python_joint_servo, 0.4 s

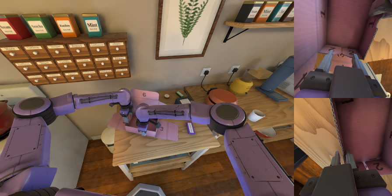R joints 97 2 67 84 -55 -81 16, 443 71 51, -2 0 -100, 100 -8 -2, 22. L joints 100 44 67 97 -60 -87 -19, 524 199 82, 1 0 -100, -100 9 -1, 61. Torso joints 781. Base. Camera 130 11 662, 72 10 -69, 13 -99 0
right.servo_j([1.691, 0.030, 1.162, 1.464, -0.968, -1.413, 0.280])
right.gripper.move(0.022)
left.servo_j([1.739, 0.768, 1.172, 1.685, -1.042, -1.517, -0.340])
left.gripper.move(0.061)
torso.move(0.781)
base.move(0.000, 0.000, 0.000)

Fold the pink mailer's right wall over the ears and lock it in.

right.servo_j([1.867, 0.199, 1.150, 1.638, -0.848, -1.441, 0.517])
left.servo_j([1.723, 0.762, 1.168, 1.675, -1.056, -1.501, -0.343])
left.gripper.move(0.062)
torso.move(0.780)
